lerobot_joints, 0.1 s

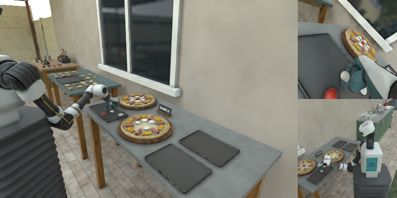R joints 25 -5 88 -11 -76 9, 575 -214 20, 0 0 -100, 99 -16 0, 20, tips 15 22 125, 15 70 126, 6 44 74, -10 40 66, -22 39 60. Torso joints 396. Base. Camera -453 -925 585, 87 35 -36, 37 -93 0
{"j1.pos": 25.5, "j2.pos": -4.9, "j3.pos": 87.9, "j4.pos": -10.6, "j5.pos": -75.8, "j6.pos": 8.9, "grip.pos": 20, "thumb_x.pos": 15.1, "thumb_y.pos": 22.3, "thumb_z.pos": 124.7, "index_x.pos": 14.9, "index_y.pos": 70.1, "index_z.pos": 126.3, "middle_x.pos": 6.0, "middle_y.pos": 43.7, "middle_z.pos": 74.3, "ring_x.pos": -9.8, "ring_y.pos": 39.9, "ring_z.pos": 65.9, "little_x.pos": -21.6, "little_y.pos": 38.9, "little_z.pos": 59.7, "t1.pos": 395.8, "forward.pos": 0.0, "left.pos": 0.0, "turn_left.pos": 0.0}

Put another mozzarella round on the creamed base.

{"j1.pos": 25.5, "j2.pos": -5.0, "j3.pos": 87.6, "j4.pos": -10.7, "j5.pos": -75.8, "j6.pos": 8.9, "grip.pos": 5, "thumb_x.pos": 15.1, "thumb_y.pos": 26.3, "thumb_z.pos": 123.7, "index_x.pos": 15.9, "index_y.pos": 64.1, "index_z.pos": 124.3, "middle_x.pos": 6.0, "middle_y.pos": 43.7, "middle_z.pos": 72.3, "ring_x.pos": -9.8, "ring_y.pos": 40.9, "ring_z.pos": 63.9, "little_x.pos": -20.6, "little_y.pos": 39.9, "little_z.pos": 57.7, "t1.pos": 395.7, "forward.pos": 0.0, "left.pos": 0.0, "turn_left.pos": 0.0}
